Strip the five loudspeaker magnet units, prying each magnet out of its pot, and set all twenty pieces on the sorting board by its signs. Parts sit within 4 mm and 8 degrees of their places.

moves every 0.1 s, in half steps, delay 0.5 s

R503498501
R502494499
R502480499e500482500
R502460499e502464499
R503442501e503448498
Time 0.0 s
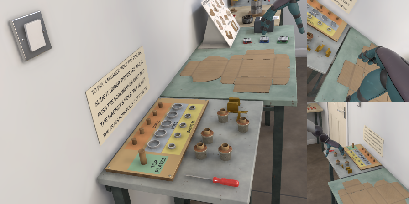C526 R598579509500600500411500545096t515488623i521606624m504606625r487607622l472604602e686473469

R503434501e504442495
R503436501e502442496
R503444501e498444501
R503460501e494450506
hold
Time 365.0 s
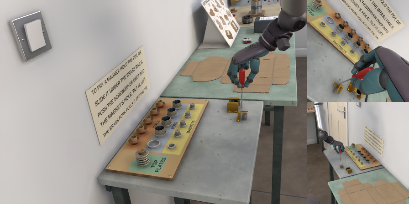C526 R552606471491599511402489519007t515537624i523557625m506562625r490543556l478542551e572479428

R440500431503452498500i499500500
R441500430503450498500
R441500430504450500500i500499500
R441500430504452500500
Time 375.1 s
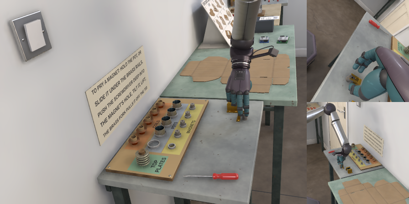C526 R557635479501600500464500407032t515524624i524570625m506571625r490540566l479539560e558517452

Rt501504500i500496500m500497500
Rt501507499i499497499m500498499r500500499l500500499
Rt500503500i500497500m500496500r500500501l501500500
Rt500503500m500496500
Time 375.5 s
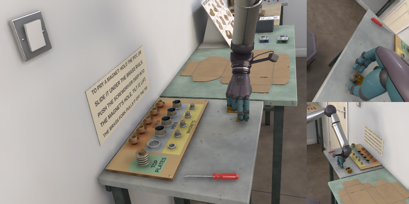C526 R557638479501600500464500407031t514524624i524570625m506570625r490540566l479539560e558518452

Rt500502500m500496500r500500501
Rt500505499i499497499m500498499r500500499
Rt501512497i498495498m499495498r500500497l500500498
Rt501509497i499496498m499497498l500500497
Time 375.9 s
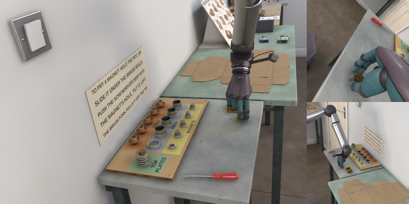C526 R557638479501600500464500407016t515532624i524563625m507564625r490540565l478539559e558518452

Rt501509497i499496498m500496498r500500497
R502498499i499495498r500500497l501500497
R503496498t501509497i499494498r500500497
R515496494t501511497m500495499r500500497l501501498
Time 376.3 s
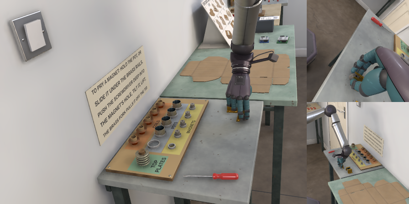C526 R557638479501600500464500407011t515534624i524559626m507560625r490540566l479539560e558518452

R528496489r500500497l500500498
R539498484m499495498l500500498
R543494482t501510497i499495499r500501497l500500498
R532478488t501509497m500496498l500501498
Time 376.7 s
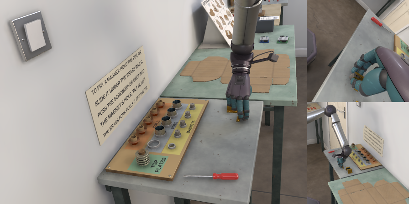C526 R557638479501600500464500407008t515536624i523559625m506559624r490540562l479539556e558518452

R517456493500502500500t501507498i499496499m500497499
R494430494500508500500t500506498m500498499r499501499l500501499
R477418488500516500500t500505498l500501499
R456432479500528500500i500497499r499502499
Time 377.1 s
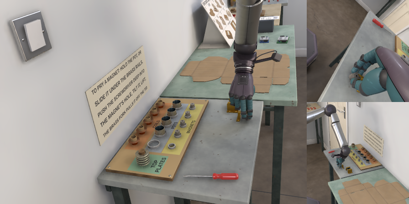C526 R561638478501600500464500407008t515536624i524559625m506558625r490540559l479540553e558516452

R440460472500540500500r500502500l500501500
R429484469500546500500t501507498
R424494467500548500500t501508498i499496499m500497499
R424498467500550500500r500500499
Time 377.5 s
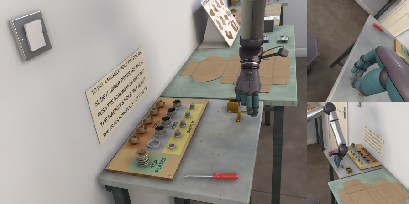C526 R563631477501600500462501408008t515535624i523559625m506559625r490541557l479541552e559509449

R424498467500550500500m500496499
R425500469500550500500
R424500467501548502500
R425500469501548502500t500506498m500497498
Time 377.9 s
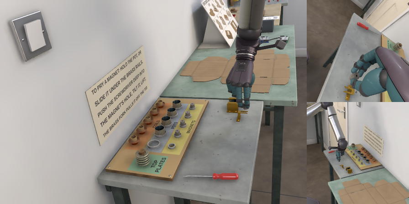C526 R554624472501600500444501417008t515535624i524559625m506559625r490543557l478542551e559503443

R424498467501550502500t500505499
R424498467501550502500i499497499m500498499
R425498469500550500500r500500501
R424498467501548502500t501507498m500497499
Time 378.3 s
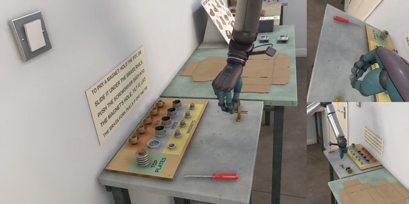C526 R541624467501600500423501436008t515536624i524559625m506559625r490543556l478542551e557500437

R425500469500548500500t501506498i500497499m500498499
R426500466501548502500t501505498l501499501
R427500468500550500500m500497499
R426498466503550501500t500507498i499496499
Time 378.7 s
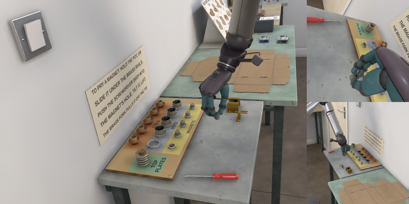C526 R529624462501600500409501459009t514535624i523559625m506559625r490543556l478542551e556497430

R425498469503550501500t501509497i499495498m500496498r500500499l500500499
R424498467503548501500t501510497m500495498l500501499
R425498469501548502500e486510439
R428504470500546500500t501510497e483518438
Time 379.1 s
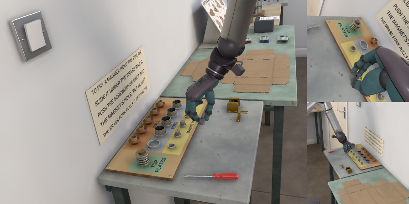C526 R516624457501600500401501485009t515535624i524559625m506559625r490543557l478541552e555496423

R433510471500544500500t501509498e479526438
R451528479500532500500t501507498i499497499m499497498r500501499e473540449
R472544488501520502500e471550461
R491540496m500497499e476544474
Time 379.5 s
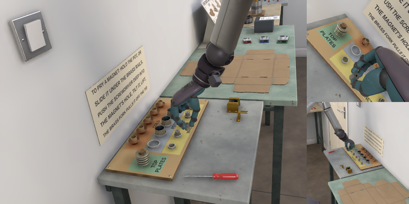C526 R504624452501600500401501513008t515535624i524559625m507559625r490542556l478542551e553496414

Rt500506498
hold
hold
hold
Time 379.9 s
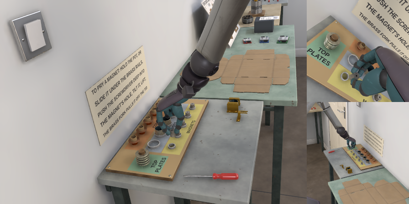C526 R493627448501600500406501534008t515535624i524559625m506559624r490543556l478542551e549501406

R504504500496500493500
R503504501495500487500
R501504502491500480500
R499504503493500479500
